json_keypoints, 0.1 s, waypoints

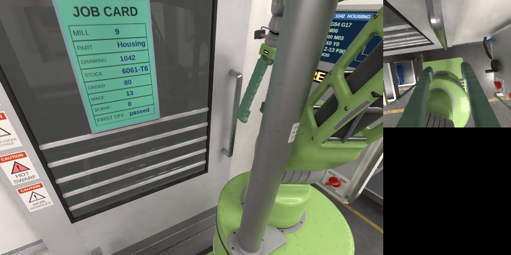R 270 -81 1301, 17 0 -99, 0 -100 0, 80. Camera -162 378 1596, 76 -39 -51, -46 -89 0
{"arm": {"points": [249.8, -80.8, 1418.9, 269.7, -30.5, 1300.6, 269.9, -130.8, 1300.6]}}

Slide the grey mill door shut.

{"arm": {"points": [235.2, -82.7, 1421.0, 256.1, -32.8, 1302.8, 255.9, -133.1, 1302.9]}}
